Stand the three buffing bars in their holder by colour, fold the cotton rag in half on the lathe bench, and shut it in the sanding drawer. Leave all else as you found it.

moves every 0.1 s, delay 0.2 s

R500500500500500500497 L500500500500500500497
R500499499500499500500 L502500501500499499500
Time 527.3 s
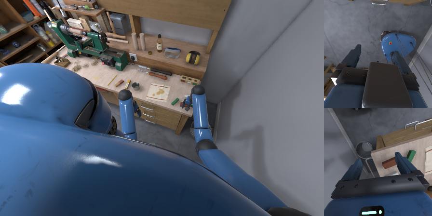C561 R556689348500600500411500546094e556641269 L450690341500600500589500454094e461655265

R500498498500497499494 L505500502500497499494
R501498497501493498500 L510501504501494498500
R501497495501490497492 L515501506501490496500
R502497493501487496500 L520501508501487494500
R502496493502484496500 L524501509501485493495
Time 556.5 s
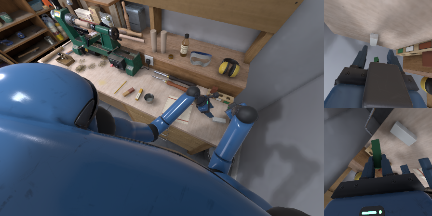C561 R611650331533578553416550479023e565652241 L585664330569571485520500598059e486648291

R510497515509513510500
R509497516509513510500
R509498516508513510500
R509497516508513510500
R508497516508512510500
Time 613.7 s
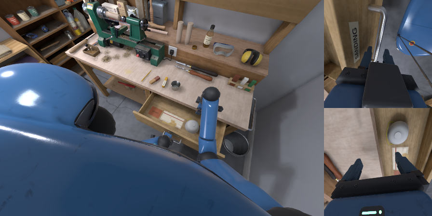C561 R569666342512596525456528414094e558647257 L515714300516594531457535417035e429649262

L519502536503500498500
L522501543504500498500
L524500546505499498500
L526499548505499498479
L525497547505500497500
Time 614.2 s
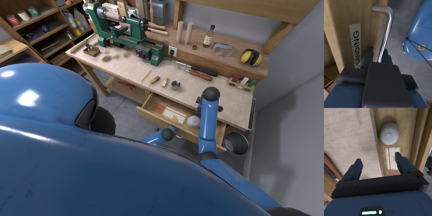C561 R569666342512596525456528414094e558647257 L525716319519591536458541419012e443653261

L524497546505500497500
L524497545505500498500
L523497544505500498500
L519497537505500498500
L515497530505500498500
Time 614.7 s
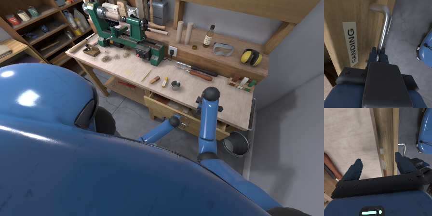C561 R569666342512596525456528414094e558647257 L536716342522588541460547421012e461655271

L512497522
L509497518503500499500
L507497514
L506497512502500499500
L504497509502500499500
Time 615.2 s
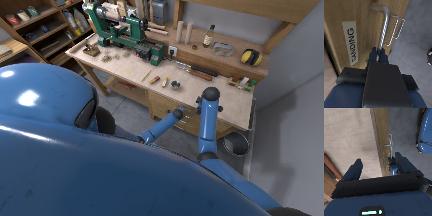C561 R569666342512596525456528414094e558647257 L543716355523586546461551424012e469654277

L503497507
L503497506502500499500
L503497506
L503497506
L503497506
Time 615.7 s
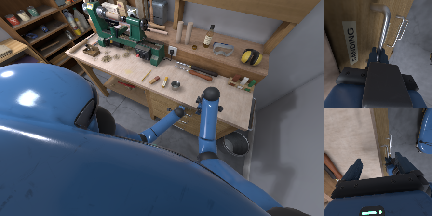C561 R569666342512596525456528414094e558647257 L545716358524585547461552424012e471654279

L503497507502500499500
hold
L503497507
hold
hold
L502497504502500499524
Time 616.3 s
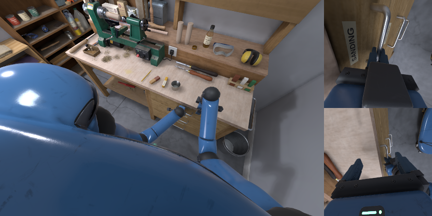C561 R569666342512596525456528414094e558647257 L545716359524585547461552424012e471654280

L501497502
hold
L500496502501500500500
L499494499
L496493493500500500525
L495485489
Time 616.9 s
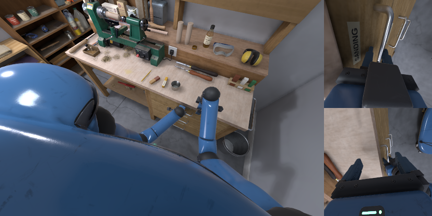C561 R569666342512596525456528414094e558647257 L545715358524585548461553425036e471654279

L494475486501500499533
L490470481500500500500
L489466478500500500526
L489463477
L489463479
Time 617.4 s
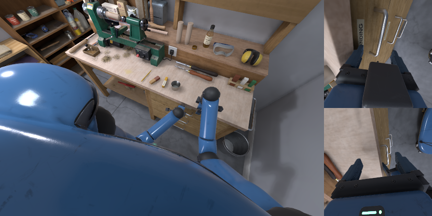C561 R569666342512596525456528414094e558647257 L541701350524584548461554425094e463655273

L491472484
L494483489
L498492494
L499498498
hold
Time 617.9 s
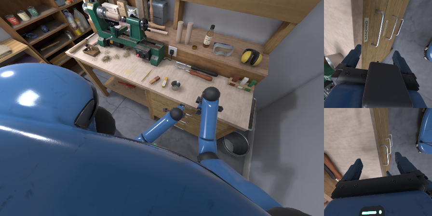C561 R569666342512596525456528414094e558647257 L537688343525584548462554425094e459655269

hold
hold
hold
hold
hold
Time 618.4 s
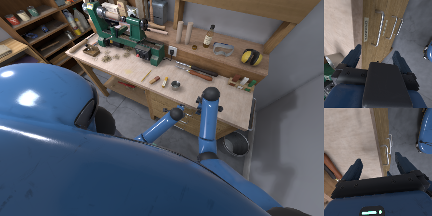C561 R569666342512596525456528414094e558647257 L537688343525584548462554425094e459655269

hold
hold
hold
hold
hold
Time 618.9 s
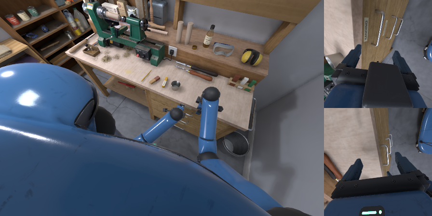C561 R569666342512596525456528414094e558647257 L537688343525584548462554425094e459655269

done
